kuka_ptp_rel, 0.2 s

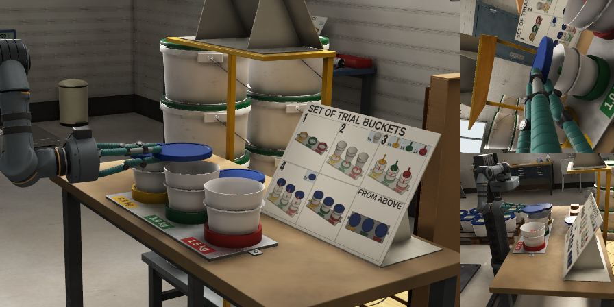R joints 70 26 79 84 -51 -109 82, 366 -586 173, 99 -17 2, -14 -86 -49, 20. Torso joints 803. Base. Camera -442 -2096 606, 54 80 -25, 83 -56 2

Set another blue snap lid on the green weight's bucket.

PTP_REL {A1 0.06, A2 -0.06, A3 0.12, A4 -0.28, A5 0.00, A6 0.01, A7 0.20}
GRIP(11.7)
